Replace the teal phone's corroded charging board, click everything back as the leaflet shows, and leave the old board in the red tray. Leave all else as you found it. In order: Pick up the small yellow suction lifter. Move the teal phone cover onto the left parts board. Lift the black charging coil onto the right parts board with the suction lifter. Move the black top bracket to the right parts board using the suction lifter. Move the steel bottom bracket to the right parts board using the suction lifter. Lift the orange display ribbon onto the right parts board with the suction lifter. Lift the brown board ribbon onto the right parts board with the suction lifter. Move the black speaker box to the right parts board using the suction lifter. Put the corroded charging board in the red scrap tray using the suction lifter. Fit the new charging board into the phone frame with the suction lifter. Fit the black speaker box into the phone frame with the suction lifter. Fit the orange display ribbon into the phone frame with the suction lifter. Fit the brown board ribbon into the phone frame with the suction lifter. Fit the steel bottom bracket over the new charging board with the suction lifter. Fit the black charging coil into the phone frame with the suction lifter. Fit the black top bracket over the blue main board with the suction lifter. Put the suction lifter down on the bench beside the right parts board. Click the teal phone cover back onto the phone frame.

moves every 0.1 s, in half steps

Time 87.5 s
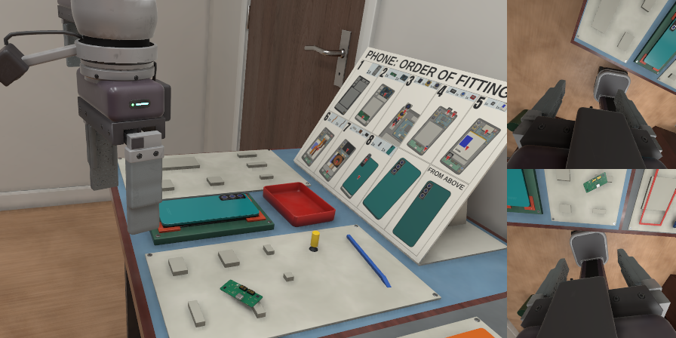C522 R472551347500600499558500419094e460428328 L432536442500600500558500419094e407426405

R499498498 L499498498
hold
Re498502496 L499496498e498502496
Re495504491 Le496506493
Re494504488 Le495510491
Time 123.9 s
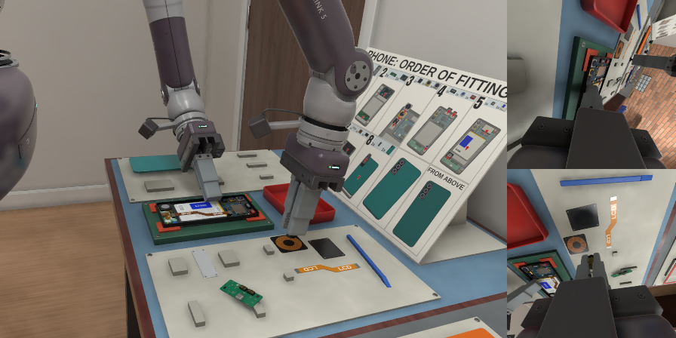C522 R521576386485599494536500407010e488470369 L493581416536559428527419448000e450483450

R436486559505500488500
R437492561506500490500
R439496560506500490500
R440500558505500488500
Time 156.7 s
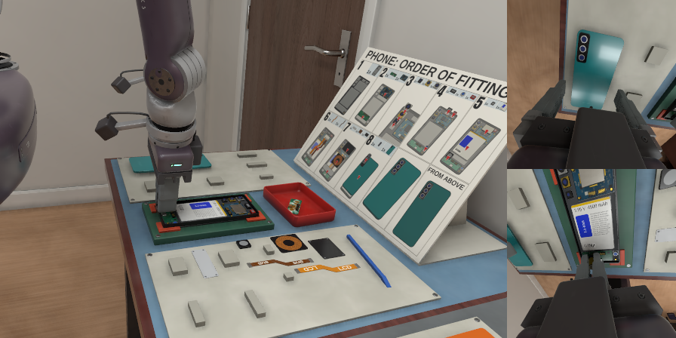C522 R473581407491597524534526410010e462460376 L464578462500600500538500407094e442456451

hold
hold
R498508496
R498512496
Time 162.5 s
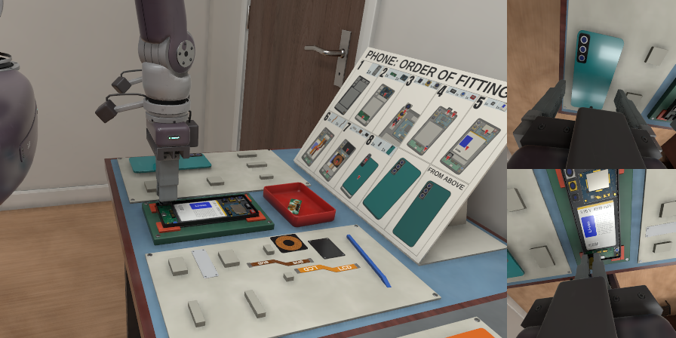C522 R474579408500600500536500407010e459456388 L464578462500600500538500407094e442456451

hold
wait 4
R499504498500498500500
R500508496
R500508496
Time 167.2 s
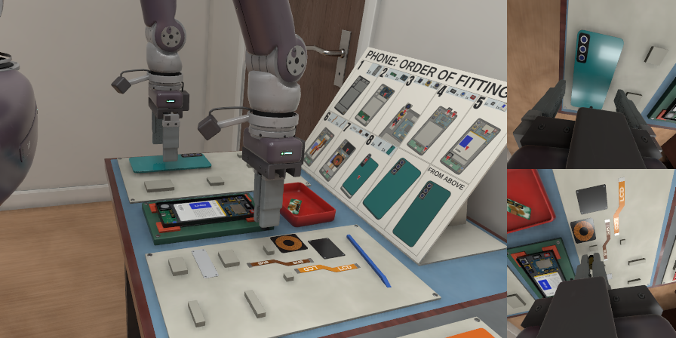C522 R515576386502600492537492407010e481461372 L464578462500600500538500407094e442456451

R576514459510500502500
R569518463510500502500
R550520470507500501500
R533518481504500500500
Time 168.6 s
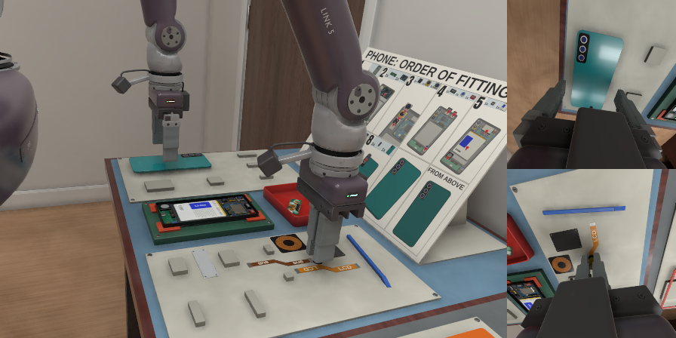C522 R532582377500600500537500407010e492470364 L464578462500600500538500407094e442456451

R500512500
R499510498
R499506498
R499504498
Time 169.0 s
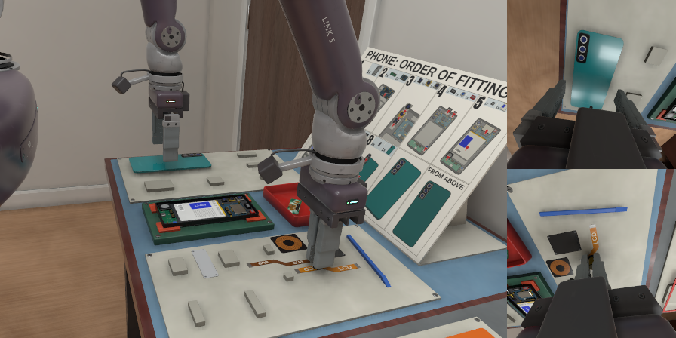C522 R532585377500600500537500407010e493471364 L464578462500600500538500407094e442456451

R497504499
hold
hold
R497494499
R496484502
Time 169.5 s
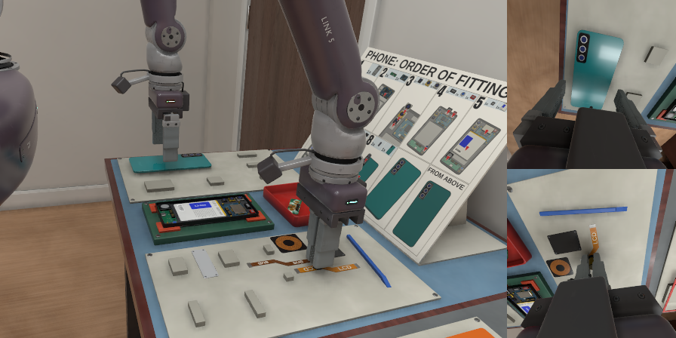C522 R532584377500600500537500407010e493471364 L464578462500600500538500407094e442456451

R487472509
R471468517
R448470531
R430474542
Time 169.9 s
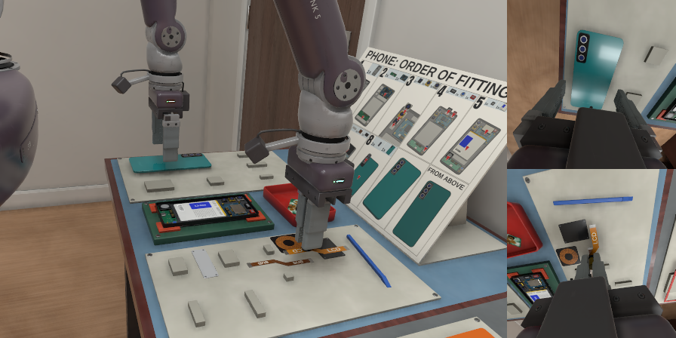C522 R528579380500600500537500407010e488465366 L464578462500600500538500407094e442456451

R421480547
R422486549
R422490549
R420492550
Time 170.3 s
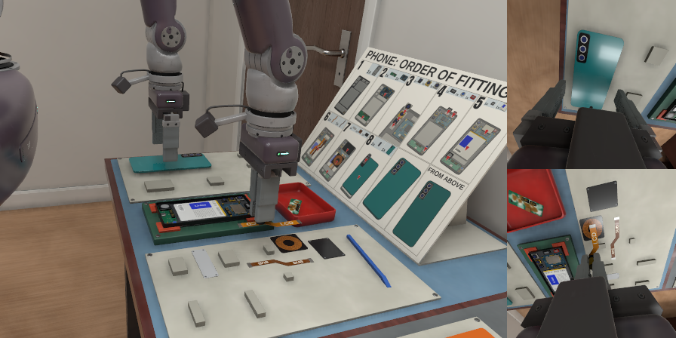C522 R509575392501600499537499407010e478458373 L464578462500600500538500407094e442456451

R420494550
R419498548
R422504546
R428508543
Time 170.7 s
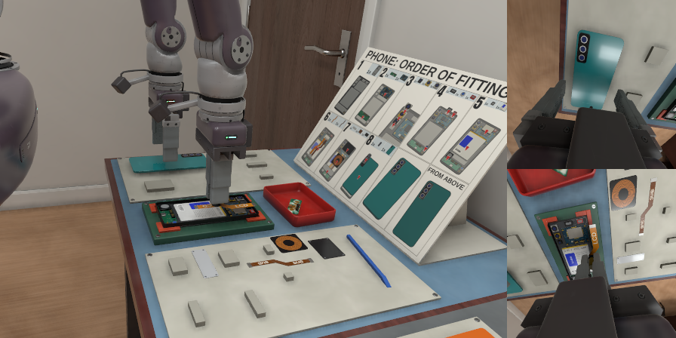C522 R494575402501600499537499407010e468456381 L464578462500600500538500407094e442456451

R445512533
R465516520
R484514508
R495508503
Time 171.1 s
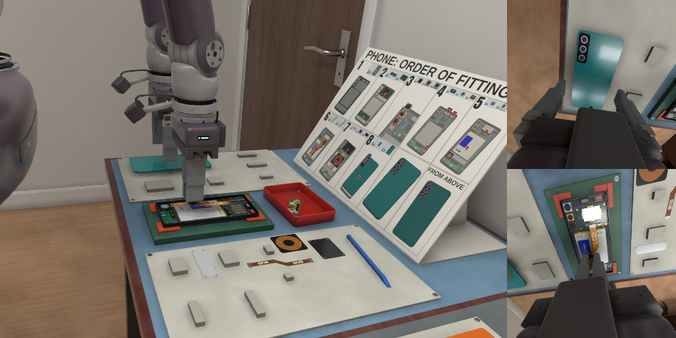C522 R484578408500600499537499407010e465458386 L464578462500600500538500407094e442456451

hold
hold
hold
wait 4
R498504496502500499500
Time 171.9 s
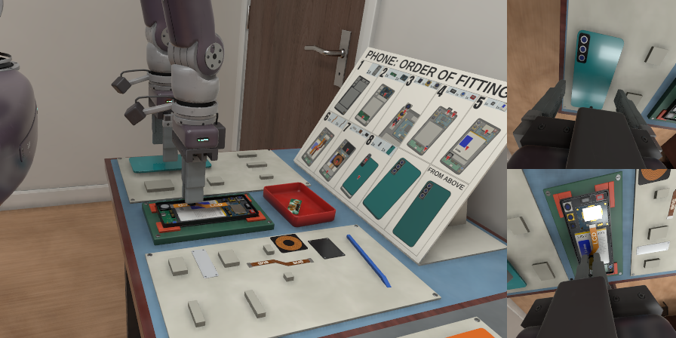C522 R484579408500600500537500407010e465458386 L464578462500600500538500407094e442456451

R496508497
R496508497
R499506498499500503500
R503502496499500516500
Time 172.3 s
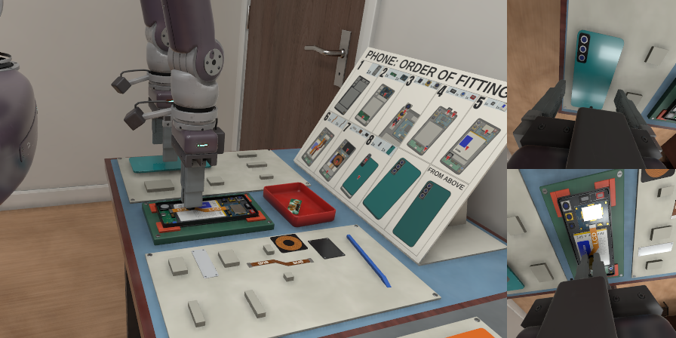C522 R484581408499600500537500407010e466459387 L464578462500600500538500407094e442456451

R503500496499500530500
R504500498500500536500
R504498498499500534500
R502496499500500522500
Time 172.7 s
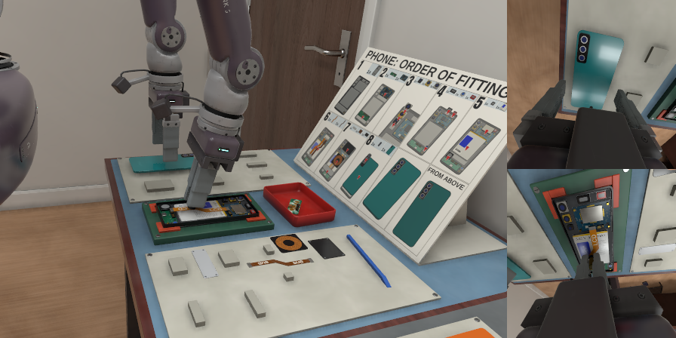C522 R485580408474597499535509407010e473464385 L464578462500600500538500407094e442456451

R501494497
R505496497
R510498497
R508504498
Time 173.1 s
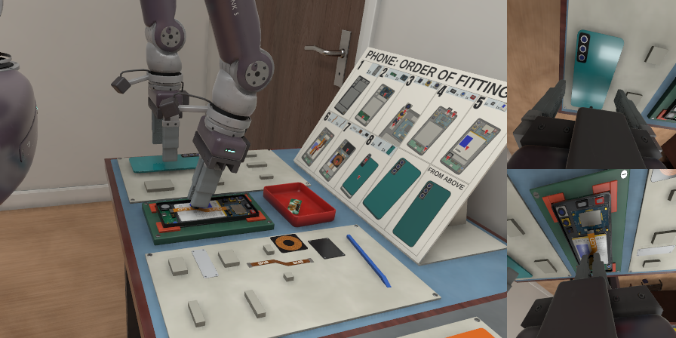C522 R486580408472596500535510407010e475465384 L463578462500600500538500407094e442456451

R502508499
R499506498
hold
hold
hold
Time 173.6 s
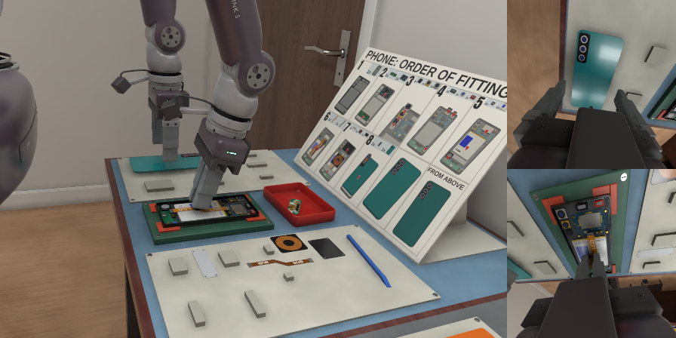C522 R487580408472596500535510407010e476466384 L464578462500600500538500407094e442456451

R499508498
R499512498
hold
hold
hold
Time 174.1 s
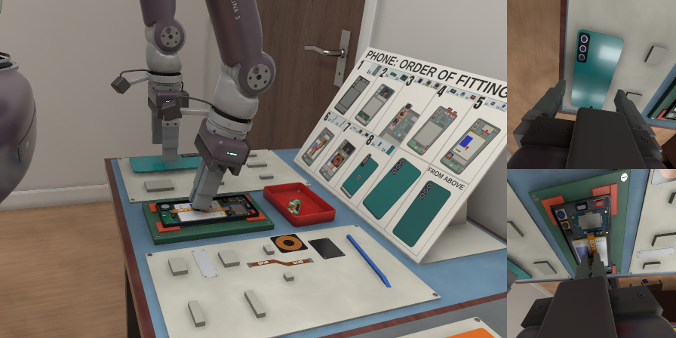C522 R487581408472596500535510407010e476466384 L463578462500600500538500407094e442456451

hold
R497506499
R497502499
hold
hold
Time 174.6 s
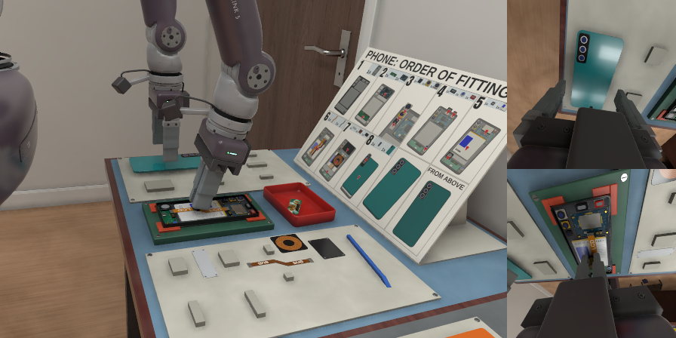C522 R487581408472596500535510407010e476466384 L464578462500600500538500407094e442456451

hold
R498492496
R500484496
R512476489501500497500
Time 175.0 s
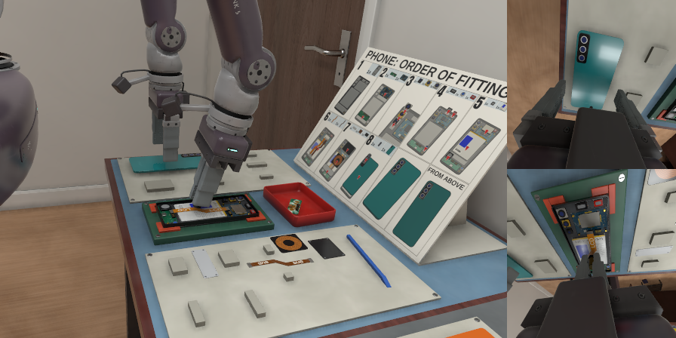C522 R487579407473596500535510407010e475465384 L464578462500600500538500407094e442456451

R530472480499500494500
R553480464499500489500
R575488453500500487500
R586496448501500484500
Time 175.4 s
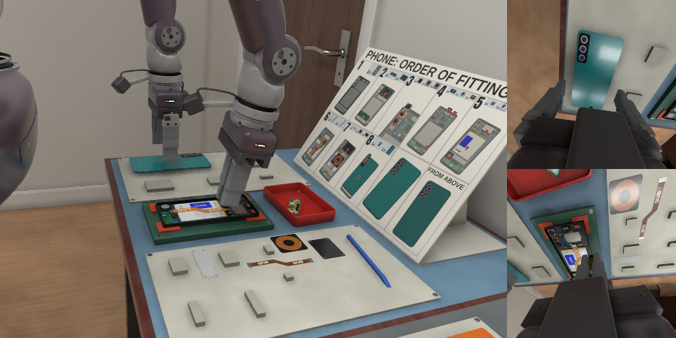C522 R501575399480598500536508407010e478462377 L464578462500600500538500407094e442456451

R586502448501500484500
R585506446498500483500
R586510448498500483500
R580516450500500482500
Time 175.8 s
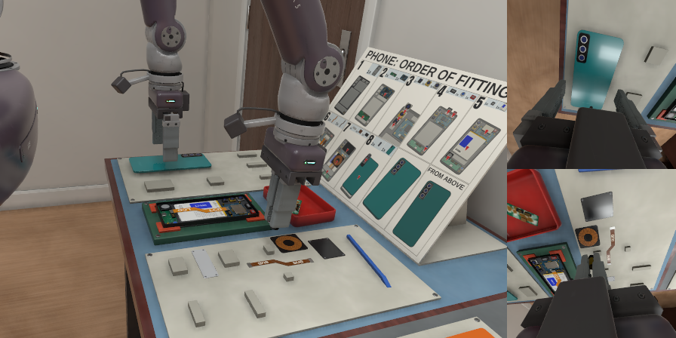C522 R517576389490599500536504407010e485464370 L464578462500600500538500407094e442456451

R573520454500500482500
R554522466500500487500
R535520480500500491500
R515516490499500494500
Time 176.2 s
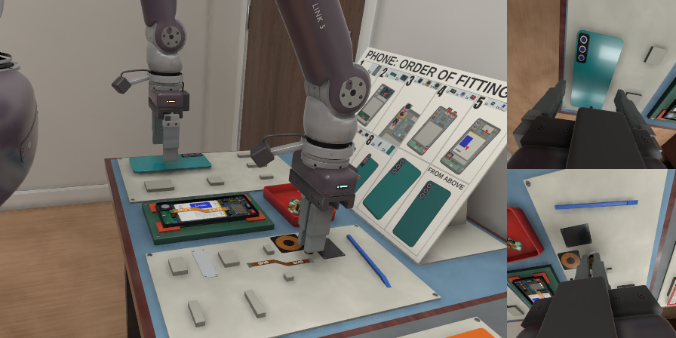C522 R530582382499600501536501407010e490469366 L464578462500600500538500407094e442456451

R503508496
R497502499
R498500501
hold
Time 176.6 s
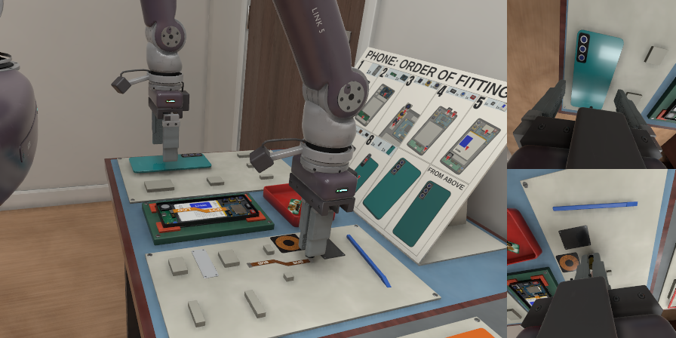C522 R530583381500600500536500407010e490470366 L464578462500600500538500407094e442456451

hold
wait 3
R499504498
R497508499500502500500
R497508499
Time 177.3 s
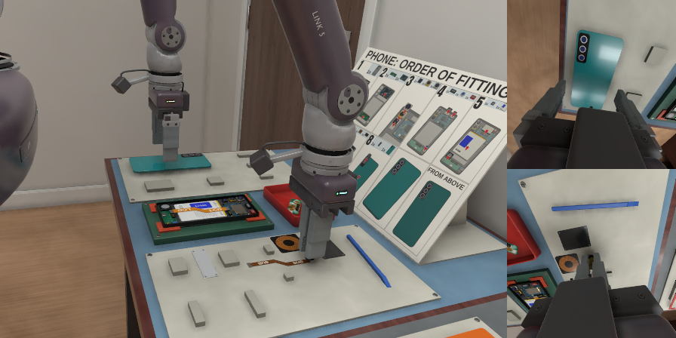C522 R530584381500600500536500407010e491471366 L464578462500600500538500407094e442456451

R499506498
R499504498
R497504499
hold
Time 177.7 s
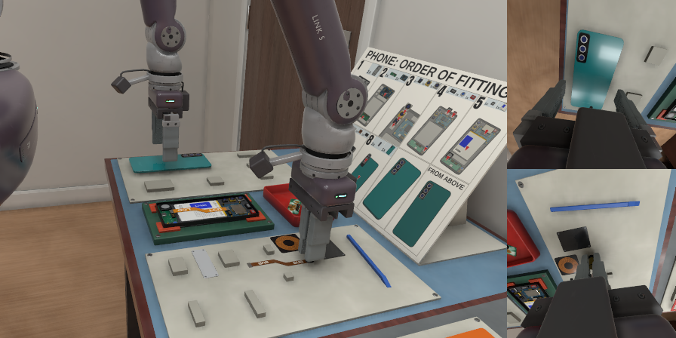C522 R530585381500600500536500407010e491471366 L463578462500600500538500407094e442456451

hold
R497494499
R496482502
R485468510
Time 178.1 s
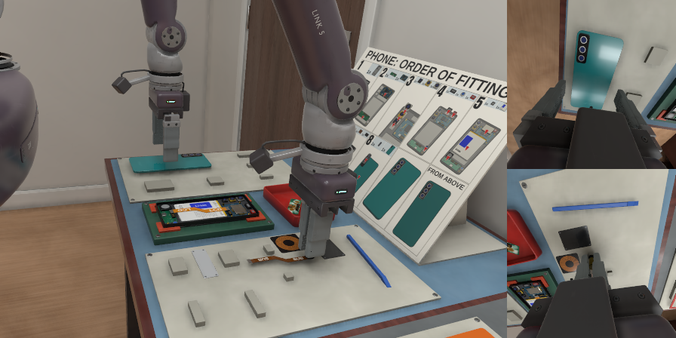C522 R530582382500600500536500407010e491470366 L464578462500600500538500407094e442456451

R471462522
R449466541
R432472557
R424480563
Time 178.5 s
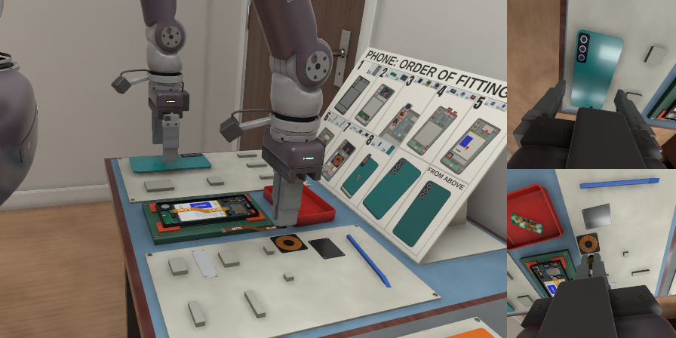C522 R518576392501600500536499407010e483463371 L464578462500600500538500407094e442456451

R421486565
R422496562501498502500
R428504557
R447512542
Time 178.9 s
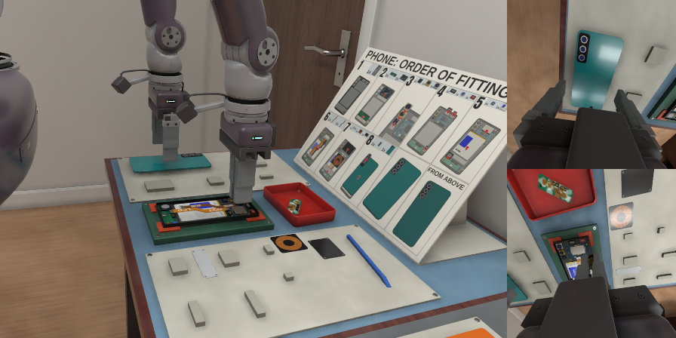C522 R502575405501600499536499407010e473460380 L464578462500600500538500407094e442456451

R467518528
R484516513
R494508501
hold
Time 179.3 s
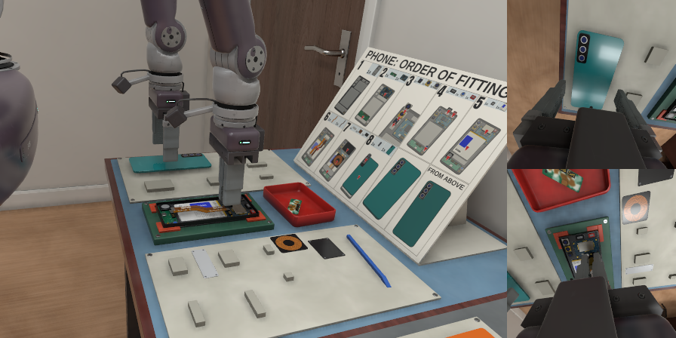C522 R499578408500600500536500407010e472461383 L464578462500600500538500407094e442456451

R499500498
hold
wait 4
R500504496
R500508496501502502500
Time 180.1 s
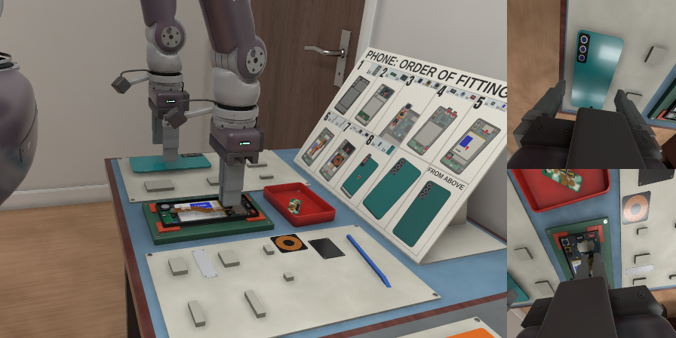C522 R499579407500600500536500407010e472462383 L464578462500600500538500407094e442456451

R501508497
R501506497501500497500
R498502496505500484500
R498496496511500472500
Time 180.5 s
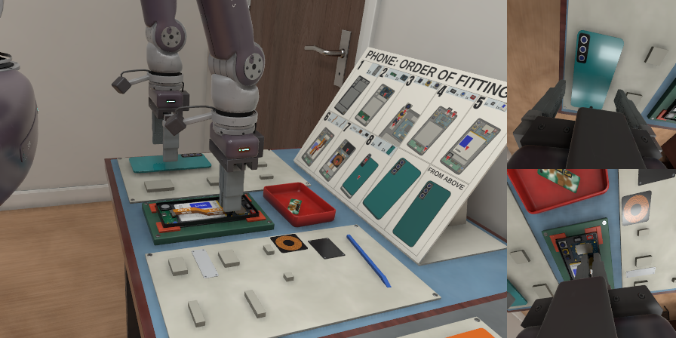C522 R500581407504600502535500406010e472462383 L464578462500600500538500407094e442456451

R495494498511500470500
R494496501511500472500
R493496499510500479500e459510476 Le501500502
R495494498
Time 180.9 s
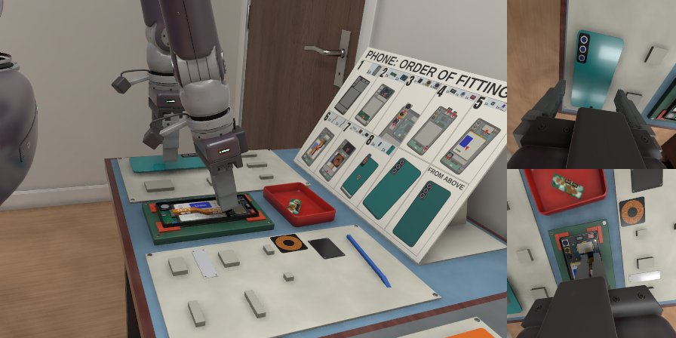C522 R499580407523597509536500407010e464462380 L464578462500600500538500407094e442456452

R489494496
R474496493
R461500490
R456500489
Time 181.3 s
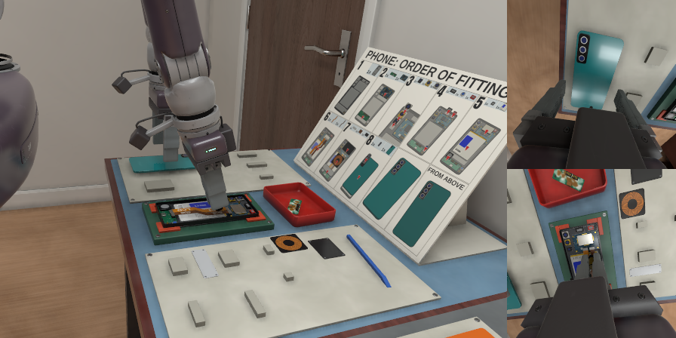C522 R495579406526596510535500406010e459461378 L464579462500600500538500407094e442456451

R463502489
R483506493
R496508497
hold
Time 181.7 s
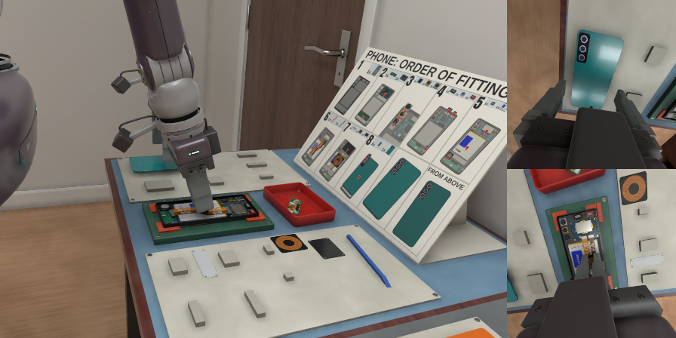C522 R490580405526596510535500407010e456462376 L464578462500600500538500407094e442456452

hold
hold
R497506499
R499510498
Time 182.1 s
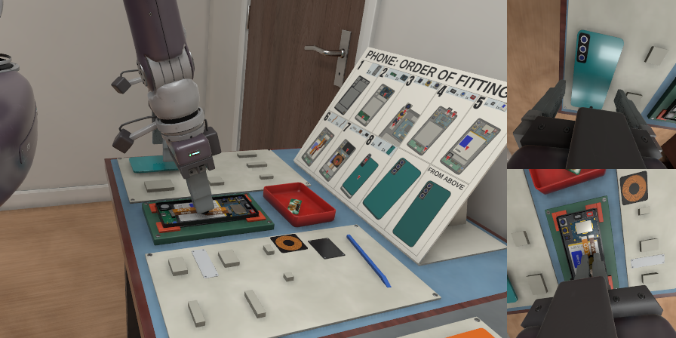C522 R490581405526596510535500406010e456462376 L464578462500600500538500407094e442456451

hold
R499508498
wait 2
R499504498
R499500498
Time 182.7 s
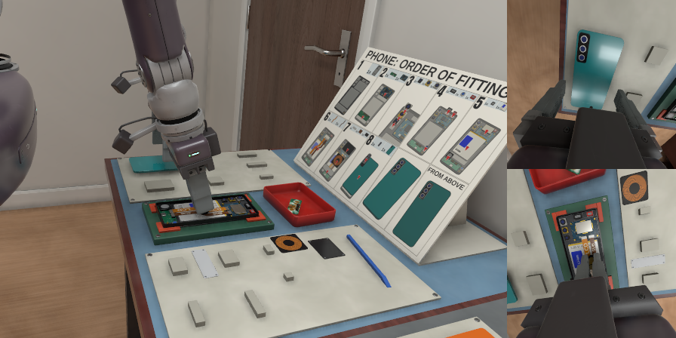C522 R490581405526596510535500406010e456463376 L464578462500600500538500407094e442456452

hold
hold
R498490496
R499482494
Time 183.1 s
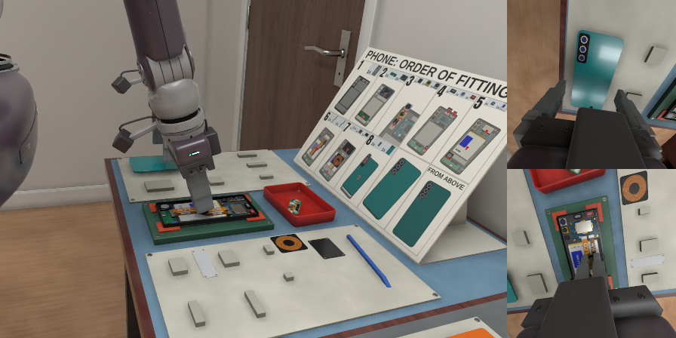C522 R490580405526596510535500407010e456462376 L464578462500600500538500407094e442456451

R502474481498498505500
R503470462495498512500
R508482431493500517500
R512496409492500520500
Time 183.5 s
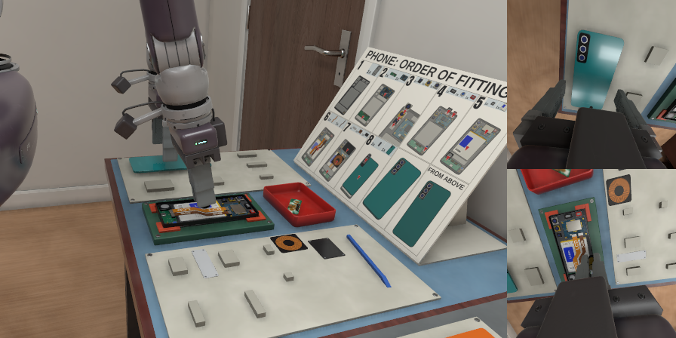C522 R491575396518598507536501407010e463453375 L464578462500600500538500407094e442456451

R512506418492500515500
R508514436495502512500
R506514445494500510500
R506514450494500510500e535512480 Le503500501
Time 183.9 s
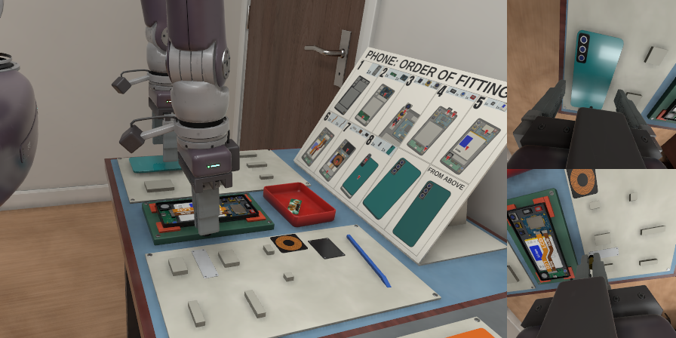C522 R492577381507600503536500407010e475452371 L464578462500600500538500407094e443456452

R505520462495500512500e529520481
R499522467496500513500e526524485
R500514482
R499510494498500501500
